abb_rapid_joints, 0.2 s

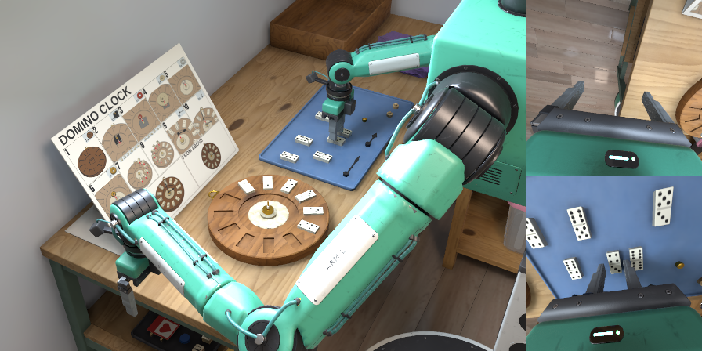R joints 22 48 -44 93 51 -80 31, 511 -364 41, 0 1 -100, 0 -100 -1, 34. L joints 26 42 -28 89 48 -95 20, 574 401 122, 0 0 -100, 0 -100 0, 110. Torso joints 776. Base. Camera -80 1058 1155, 39 -66 -64, -87 -49 -2
T_ROB_R: MoveAbsJ [22.5,48.0,-43.9,93.3,50.7,-80.3,30.6], vmax, fine, tool0;
T_ROB_R: g_MoveTo 34.0;
T_ROB_L: MoveAbsJ [25.9,42.1,-27.9,88.9,47.8,-95.2,19.6], vmax, fine, tool0;
T_ROB_L: g_MoveTo 110.0;
Set_torso [776.3];
Set_base [0.0,0.0,0.0];

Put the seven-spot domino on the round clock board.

T_ROB_R: MoveAbsJ [22.0,47.4,-44.3,91.9,50.1,-79.1,30.2], vmax, fine, tool0;
Set_base [0.0,0.2,0.0];
